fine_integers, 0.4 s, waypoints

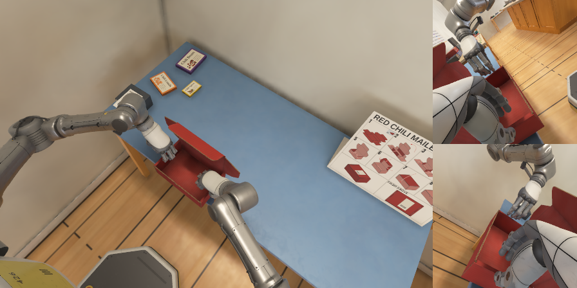R 582 -83 915, 2 9 -100, 13 99 9, 29, tips 15 28 134, 25 73 135, 6 73 135, -11 73 131. L 585 148 916, -1 0 -100, 0 100 0, 28, tips 15 -28 134, 25 -72 135, 6 -73 135, -11 -74 132. Base. Camera 367 -247 1828, 38 25 -89, 60 -80 3
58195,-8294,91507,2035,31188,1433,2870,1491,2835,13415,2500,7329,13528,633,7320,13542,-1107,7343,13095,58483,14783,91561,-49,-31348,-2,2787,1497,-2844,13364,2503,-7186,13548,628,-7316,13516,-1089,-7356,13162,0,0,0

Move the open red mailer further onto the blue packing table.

58535,-8597,91491,194,31420,46,2859,1458,2836,13419,2496,7316,13461,634,7311,13547,-1108,7338,13098,58516,14834,91432,-59,-31449,-4,2908,1497,-2844,13464,2503,-7286,13548,628,-7346,13559,-1091,-7347,13165,0,-4,-4
